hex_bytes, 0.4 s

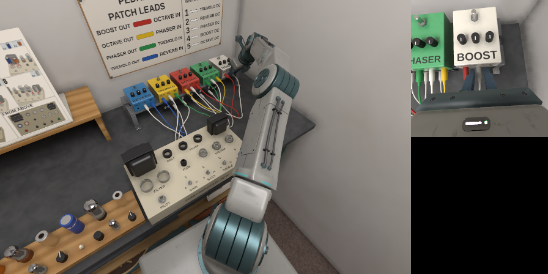R 137 560 899, -30 85 44, 83 0 56, 21. Base. Head -30 50. Camera 665, 0 76 65, 100 0 0

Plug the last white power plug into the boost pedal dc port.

7D57C55BB79D7C98C4CEB800800800800800
